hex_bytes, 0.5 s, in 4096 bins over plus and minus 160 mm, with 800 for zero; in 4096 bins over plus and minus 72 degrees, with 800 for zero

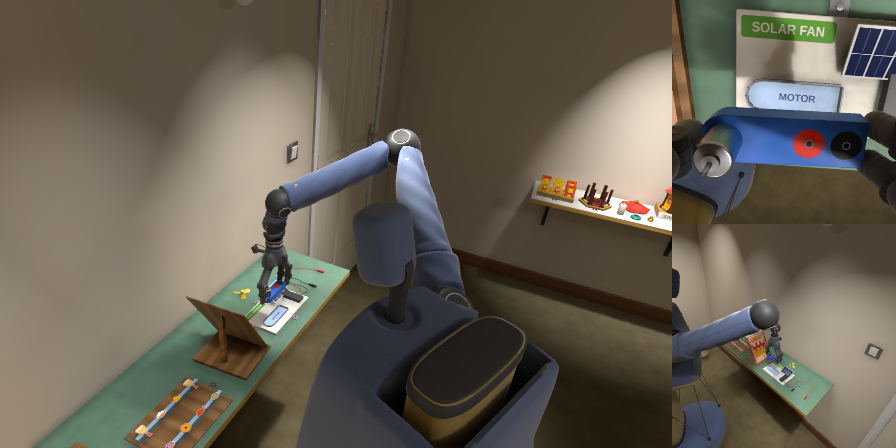R -153 1019 1333, -1 100 -1, 42 1 91, 109, tips 0 -67 177, 15 65 178, -15 65 178. Base. Camera 1950, 3 49 87, 100 -7 0

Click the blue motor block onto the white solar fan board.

7DA87499B80080080061A800800800800800800800800800800800800
